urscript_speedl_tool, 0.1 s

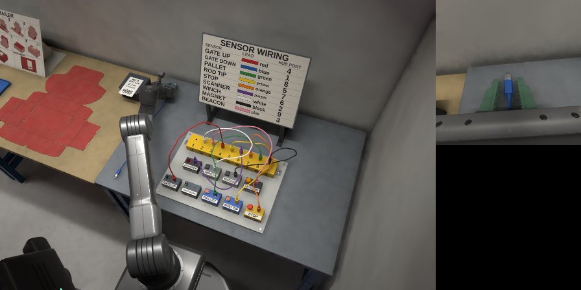R -308 1277 1194, 33 57 75, 92 0 -40, 26. Base. Camera 2116, -5 84 54, 100 6 0

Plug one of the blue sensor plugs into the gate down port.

speedl(in_tool([0.000, 0.000, 0.000, 0.00, 0.00, 0.00]), a=5)
rq_move(194)
set_base([0.000, 0.000, 0.00])
